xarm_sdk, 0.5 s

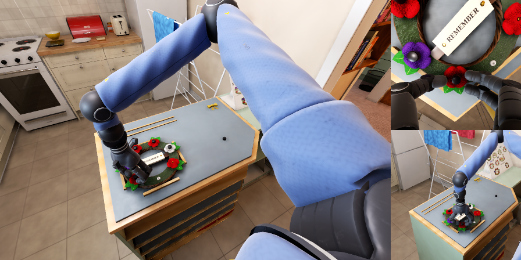R 593 -9 54, -5 -4 -100, -75 -66 7, 34, tips 0 -29 159, 15 27 160, -15 29 159. Base. Camera 130 -44 683, 65 -35 -68, -48 -88 0
arm.set_servo_cartesian([592.9, -9.3, 54.0, 176.2, 0.0, -49.0])
arm.set_gripper_position(191)
arm.move_thumb(0.0, -28.7, 158.7)
arm.move_index(15.2, 26.9, 160.4)
arm.move_middle(-15.2, 29.3, 159.4)
base.move(0.0, 0.0, 0.0)

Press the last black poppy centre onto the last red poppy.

arm.set_servo_cartesian([595.5, -50.4, 73.0, 176.7, 0.1, -50.0])
arm.set_gripper_position(193)
arm.move_thumb(0.0, -29.2, 158.6)
arm.move_index(15.2, 27.7, 160.1)
arm.move_middle(-15.2, 27.2, 160.4)
